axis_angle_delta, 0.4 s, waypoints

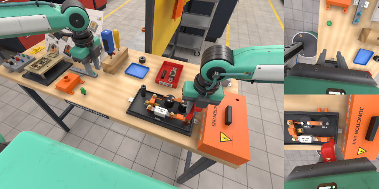R 450 -59 121, 0 0 -100, 13 -99 1, 21. L 482 355 170, 0 0 -100, 100 -7 0, 34. Base. Camera 128 26 544, 60 21 -77, 32 -95 0

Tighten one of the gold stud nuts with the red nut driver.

right position: 0.0 0.2 0.0; rotation: 0.00 0.00 -1.00 56.0; gripper: 0.0
left position: 0.0 0.0 0.0
base: 0.0 0.0 0.0
